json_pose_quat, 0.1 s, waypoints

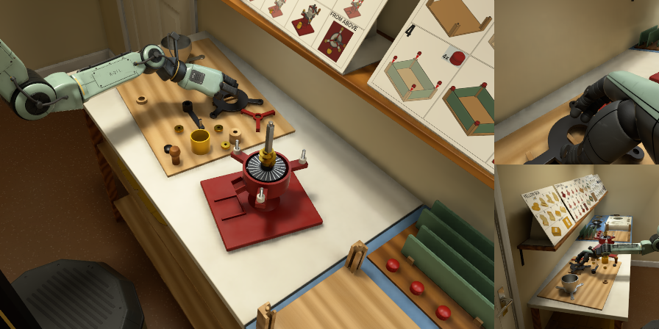R 717 -204 65, 67 1 -75, 11 -99 9, 46, tips 20 30 149, 30 93 150, 8 97 149, -14 50 69. Base. Camera -205 -892 885, 59 37 -71, 56 -83 3
{"arm": {"position": [0.717, -0.204, 0.065], "rotation": [0.022, 0.932, 0.066, 0.356], "gripper": 0.046, "thumb": [0.020, 0.030, 0.149], "index": [0.030, 0.093, 0.150], "middle": [0.008, 0.097, 0.149], "ring": [-0.014, 0.050, 0.069]}, "base": [0.000, 0.000, 0.000]}

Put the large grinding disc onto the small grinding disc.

{"arm": {"position": [0.691, -0.236, 0.098], "rotation": [0.027, 0.932, 0.055, 0.357], "gripper": 0.088, "thumb": [0.020, 0.002, 0.148], "index": [0.031, 0.109, 0.150], "middle": [0.008, 0.110, 0.150], "ring": [-0.014, 0.049, 0.080]}}
